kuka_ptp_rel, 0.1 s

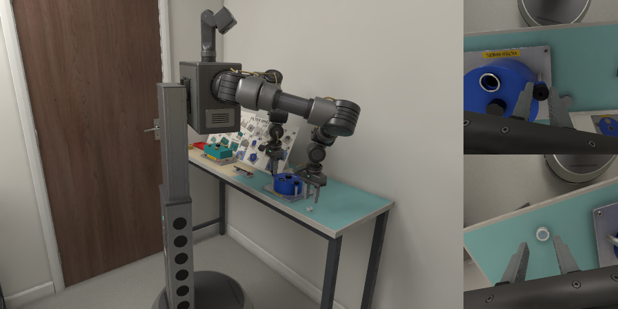R joints 77 41 -112 109 -64 -19 144, 422 -289 62, 0 -1 -100, -21 98 -1, 39. L joints 91 -10 -126 102 -54 -7 -161, 382 -12 94, 0 -1 -100, 1 100 -1, 24. Torso joints 907. Base. Camera -314 -1297 639, 33 89 -30, 94 -34 1

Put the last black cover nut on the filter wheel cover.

L: PTP_REL {A1 -1.04, A2 0.78, A3 1.54, A4 -0.49, A5 -1.80, A6 -0.04, A7 10.35}
L: GRIP(38.8)
